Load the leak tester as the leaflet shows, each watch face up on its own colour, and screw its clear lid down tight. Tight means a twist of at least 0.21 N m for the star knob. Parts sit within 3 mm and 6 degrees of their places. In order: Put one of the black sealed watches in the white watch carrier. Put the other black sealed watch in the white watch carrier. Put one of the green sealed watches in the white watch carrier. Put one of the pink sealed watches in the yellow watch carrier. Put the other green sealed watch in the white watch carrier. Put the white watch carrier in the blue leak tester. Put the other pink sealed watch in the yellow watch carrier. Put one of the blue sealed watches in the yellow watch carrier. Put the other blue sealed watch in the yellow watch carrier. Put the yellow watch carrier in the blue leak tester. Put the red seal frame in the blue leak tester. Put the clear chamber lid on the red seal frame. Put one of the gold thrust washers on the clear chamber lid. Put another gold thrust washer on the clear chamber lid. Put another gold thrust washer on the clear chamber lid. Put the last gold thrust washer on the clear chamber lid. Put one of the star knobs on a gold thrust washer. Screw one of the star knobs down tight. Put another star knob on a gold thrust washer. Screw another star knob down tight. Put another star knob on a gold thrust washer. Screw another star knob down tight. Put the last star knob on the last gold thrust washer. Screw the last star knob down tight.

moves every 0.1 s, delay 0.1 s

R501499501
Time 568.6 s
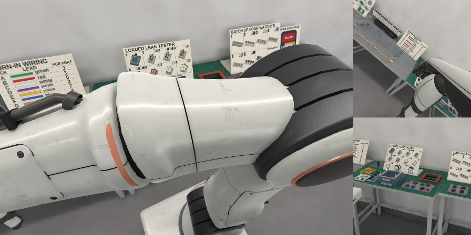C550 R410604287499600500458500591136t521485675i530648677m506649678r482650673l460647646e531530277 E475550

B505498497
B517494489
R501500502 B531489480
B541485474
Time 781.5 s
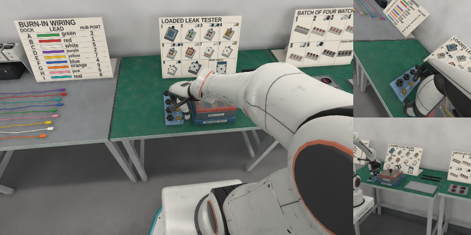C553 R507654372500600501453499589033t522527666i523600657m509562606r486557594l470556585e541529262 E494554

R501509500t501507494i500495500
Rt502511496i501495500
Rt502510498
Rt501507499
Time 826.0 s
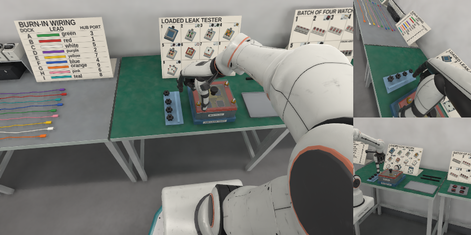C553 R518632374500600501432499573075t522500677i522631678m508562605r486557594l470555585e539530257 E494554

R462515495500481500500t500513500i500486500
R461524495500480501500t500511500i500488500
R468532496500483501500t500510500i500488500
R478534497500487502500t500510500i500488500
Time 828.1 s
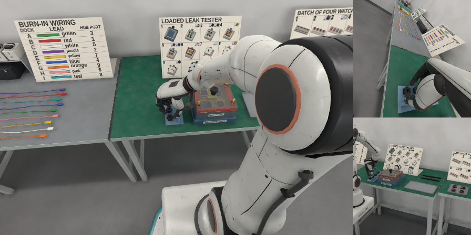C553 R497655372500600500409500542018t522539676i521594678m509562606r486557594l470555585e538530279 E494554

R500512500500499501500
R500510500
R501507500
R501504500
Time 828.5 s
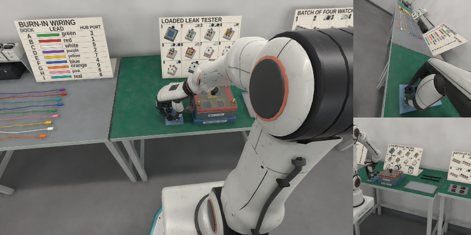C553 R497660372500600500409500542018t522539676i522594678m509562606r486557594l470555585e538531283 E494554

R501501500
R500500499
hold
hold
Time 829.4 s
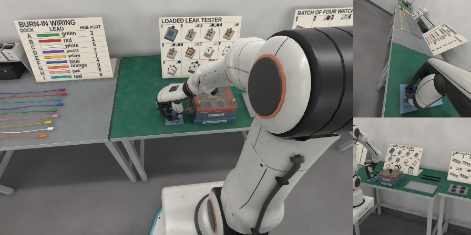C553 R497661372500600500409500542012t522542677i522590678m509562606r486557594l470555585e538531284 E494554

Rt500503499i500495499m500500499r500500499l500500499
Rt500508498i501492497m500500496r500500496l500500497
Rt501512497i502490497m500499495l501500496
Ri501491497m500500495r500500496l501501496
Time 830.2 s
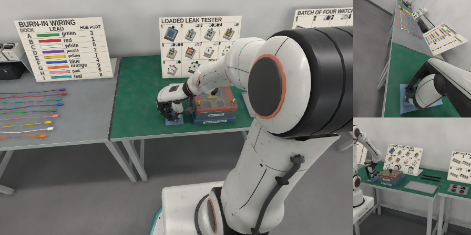C553 R497661372500600500409500542010t522543676i522587678m509562597r486557587l471556578e538531284 E494554

R501498500m500500496r500501496l500501497
R501492500m500500496r499501496l500501497
R501485500m500501496
R502476501500502500500m500501497r499502498l500501498
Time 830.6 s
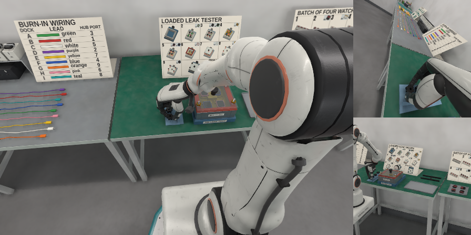C553 R497659372500600500409500542010t522544676i522588678m509562592r486558582l470558574e538531283 E494554

R504468503500504500500
R509461508500508499500m500501499r500502498l500501499
R514456514499514499500
R520457521499519500500
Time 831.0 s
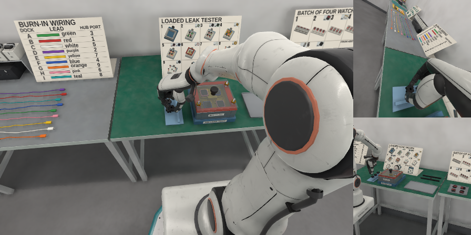C553 R499644375500600501414500550011t522544676i522588678m509564590r486560580l469559572e539530274 E494554

R525462526500522500500
R527471529500524499500
R528480529500524499500
R528487530500523499500
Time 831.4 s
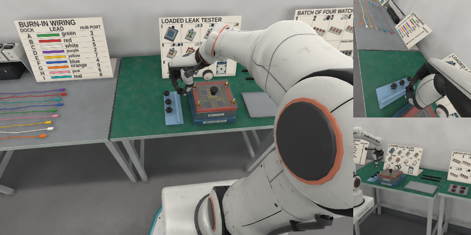C553 R510629386499600500435500576011t522544676i522588678m509564589r486560579l469559572e540529268 E494554

R528492529501523498500
R525498526501522498500
R521503521501519499500
R516507517501515499500
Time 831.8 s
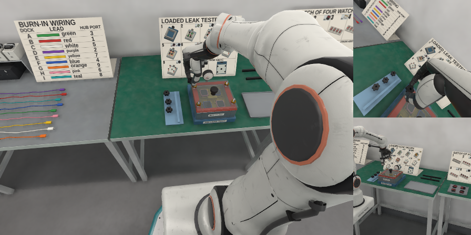C553 R521627398499600499464500593011t522544676i522588678m509564589r486560579l469559572e540529271 E494554

R512509513501512498500
R507511507501507498500
R503511503
hold
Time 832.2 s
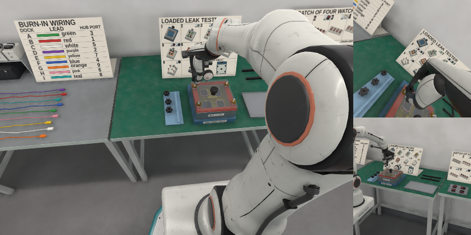C553 R526631403499600500478500598011t522544676i522588678m509564589r486560579l469559572e540530275 E494554

R501502499
hold
hold
hold
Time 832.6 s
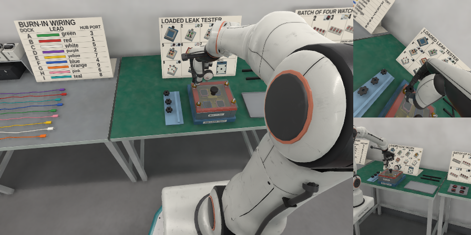C553 R526632403500600500478500598011t522544676i522588678m509564589r486560579l469559572e540530275 E494554

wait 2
R500500500
R498502500
R498503500
R499502500
R501501500
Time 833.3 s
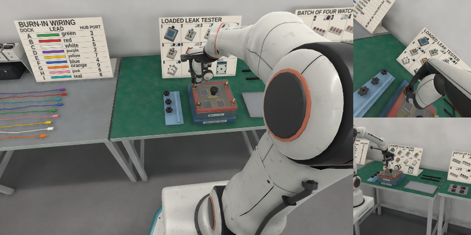C553 R525633403500600500478500598011t522544676i522588678m509564589r486560579l469559572e539530276 E494554

hold
R501501500
hold
R501501500
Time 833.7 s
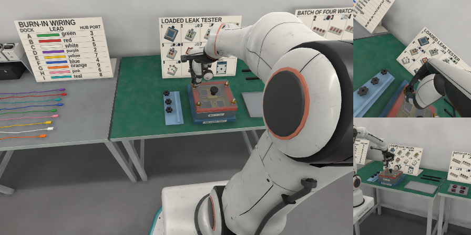C553 R525634404500600500478500598011t522544676i522588678m509564589r486560579l469559572e539530277 E494554

R500501499
R500502499
R500503499
R500504499
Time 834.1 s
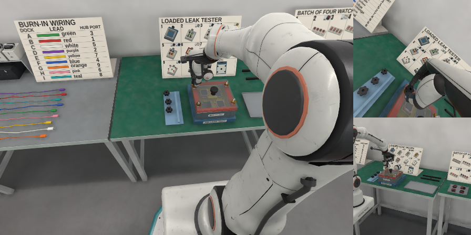C553 R525635404500600500478500598011t522544676i522588678m509564589r486560579l469559572e539530277 E494554

R500505499
R500504499
hold
R500499499
hold
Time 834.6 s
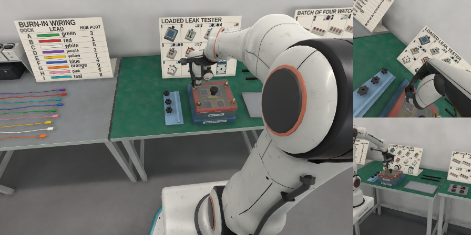C553 R525636403500600500478500598011t521544676i522588677m509564589r486560579l469559572e539530278 E494554

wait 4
Rt501505499i501495499
Rt501500500i500499500
Rt500499500i500501500
Rt500498500i500502500
Rt500498500i500502500
Rt500497500i500503500
Rm500500501r500500501l500500501
Ri499503500m500501505r500496504l500499502
Rt500499500m500500507r500497509l501497507
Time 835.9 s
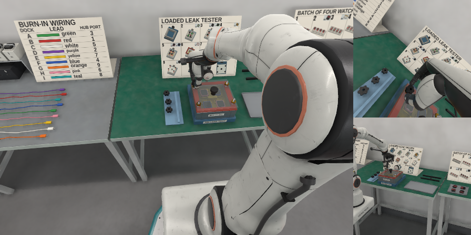C553 R525636403500600500478500598018t521539676i522592678m509564590r486560580l469559572e539530277 E494554

Ri499502500m500499506r500499506l501498504
R506500497i500501500m500496507r500500504l501498507
R515501492m499497507r500500503l501499506
R519501487l501499506
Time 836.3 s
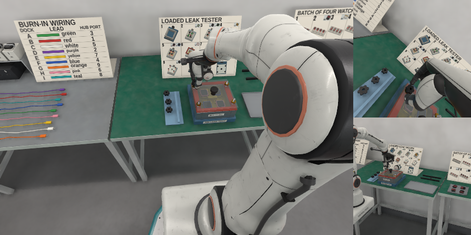C553 R526636403500600500478500598019t521539676i521595678m510562598r486558587l469557579e540530277 E494554

R517500485m500500503r500500503
R509500483i500496499m500501502r500500503
R502499482i500495499m500501502r500500503
R494500482499500500500m500501502
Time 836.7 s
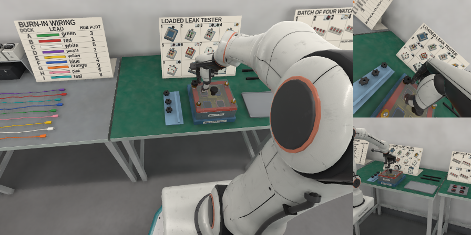C553 R533637397500600501478499598020t521538676i521599678m509560603r486557591l470555584e540529272 E494554

R486500484i501494499m500501502
R479500490i501495499
R477501497i500500501
R480501504
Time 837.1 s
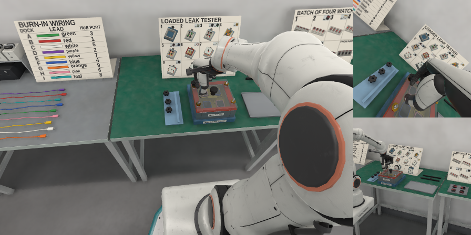C553 R528636391500600501479499598016t521538676i522590677m509561605r486557593l470555585e539529266 E494554

R483500511i500505502
R490500516i499507501
R499500519i499507501
R506499517i499503500
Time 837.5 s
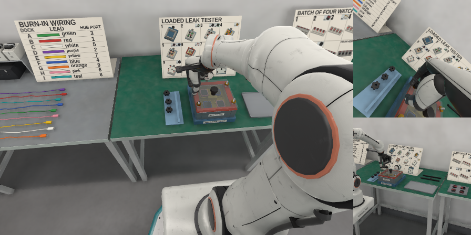C553 R521637395500600500478500598017t521538676i522592678m509562605r486557593l470555585e540529270 E494554

R513499514i499503500
R519499509i499503500
R522499503
R521500495
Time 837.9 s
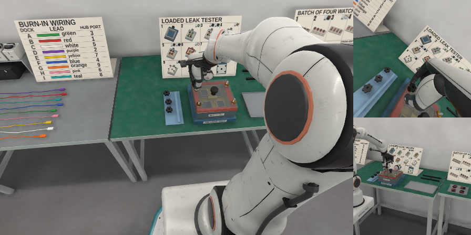C553 R526637401500600499478500598020t521538676i522598678m509562605r486557593l470555585e540530276 E494554

R516500488i499497499
R509500483i500495499
R502499481
R494499483i500497500
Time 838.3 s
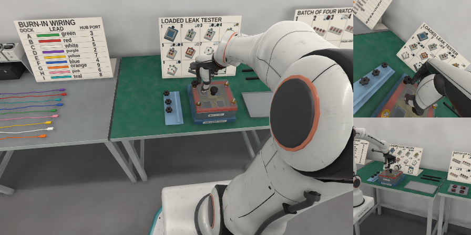C553 R533637397500600500478500598020t521538676i521597678m509562605r486557593l470555585e540529272 E494554

R486500485i501496500
R480500490
R477501497
R479501505i500503501
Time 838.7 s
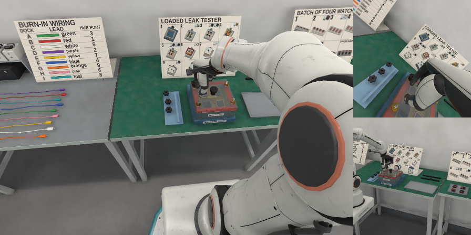C553 R528637391500600501479499598017t521538676i522591677m509561605r486557593l470555585e539529266 E494554

R483501511i499505501
R490500516
R499500518i499506501
R507499518i499506501
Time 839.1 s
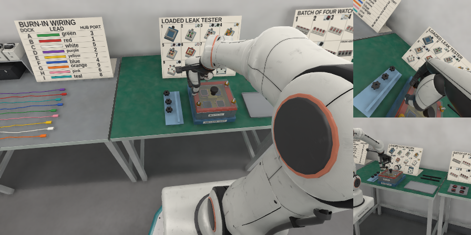C553 R521637395500600500478500598017t521538676i522592678m509562605r486557593l470555585e540529270 E494554

R514499515
R519499509
R522499503i499501500
R521500496
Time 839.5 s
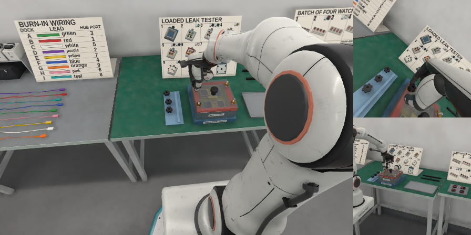C554 R526637401500600499478500598021t521538676i521599679m509562605r486557593l470555585e540530276 E494554

R516500489i499497499
R509500484i500496499
R502499482i500496499
R494500482
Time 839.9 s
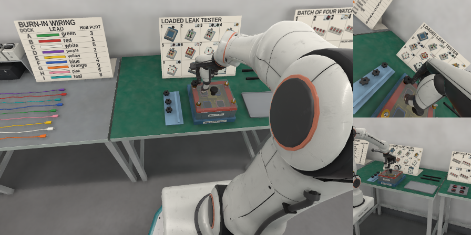C553 R533637397500600500478500598021t521538676i520599678m509562605r486557593l470555585e540529272 E494554

R486500485i501495499
R480500490
R477501497
R479501505
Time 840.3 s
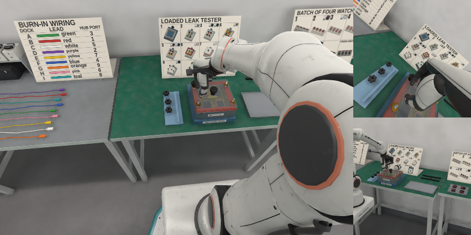C553 R528637391500600501479499598017t521538676i522590677m509561605r486557593l470555585e539529266 E494554

R483501511i500505501
R490500516
R499500518i499507502
R503499515
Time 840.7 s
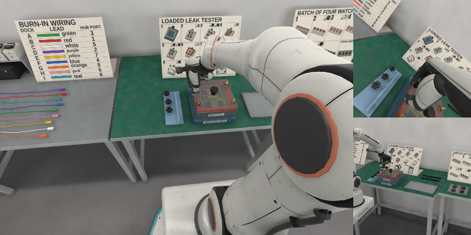C553 R521637395500600500478500598017t521538676i522592677m509562605r486557593l470555585e540529270 E494554

R503499508i498505501
hold
hold
R509499505
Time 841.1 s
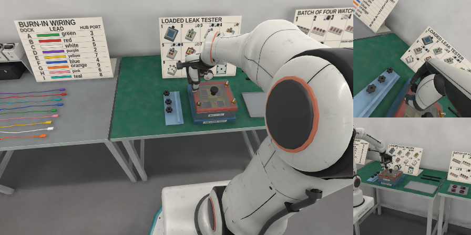C553 R522637399500600500478500598020t521538676i521597679m509562605r486557593l470555585e539530274 E494554

R516499509i499500500
R521499506
R521500499i499498499
R518500491i499497499
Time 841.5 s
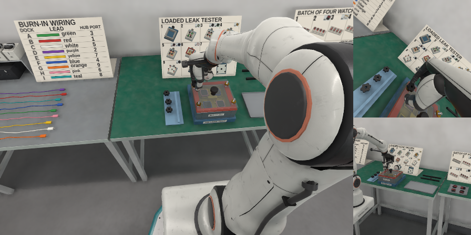C554 R527637401500600500478500598021t521538676i521599679m509562605r486557593l470555585e540530276 E494554

R513500485i500495499
R505499483i500495499
R499499482
R490500483i500495499
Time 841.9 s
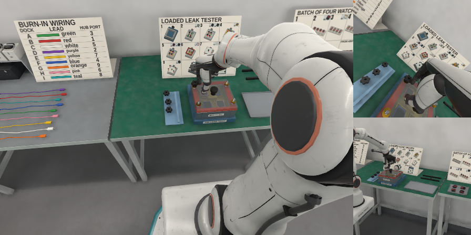C553 R533637396500600500478500598020t521538676i520598678m509562605r486557593l470555585e540529271 E494554

R483500487
R478501493i500498500
R478501501i500502501
R481501508
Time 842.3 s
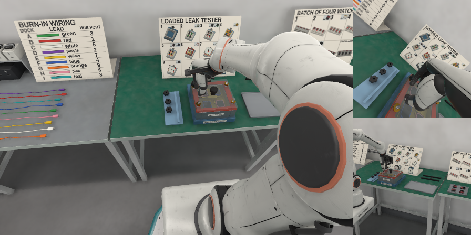C553 R527637391500600501479499598016t521538676i522590677m509561605r486557593l470555585e539529266 E494554

R486500513i499505501
R495500517i499506501
R503500519i499507501
R511499517i499507501
